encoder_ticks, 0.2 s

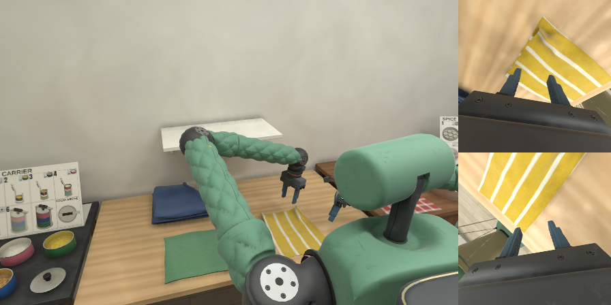R joints 89 63 -92 130 98 -69 9, 576 -191 103, -4 37 -93, 82 -52 -24, 54. L joints 110 16 -115 99 105 -77 14, 733 -59 112, -1 14 -99, -89 -46 -6, 53. Torso joints 576. Base. Camera -326 397 850, 90 -15 -41, -17 -98 -2
3065,2769,999,3533,3167,1261,2154,54,3299,2235,745,3177,3242,1175,2205,53,576,0,0,2048

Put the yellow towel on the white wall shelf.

3077,2740,994,3523,3145,1227,2085,58,3297,2287,752,3228,3231,1207,2152,58,576,0,0,2048
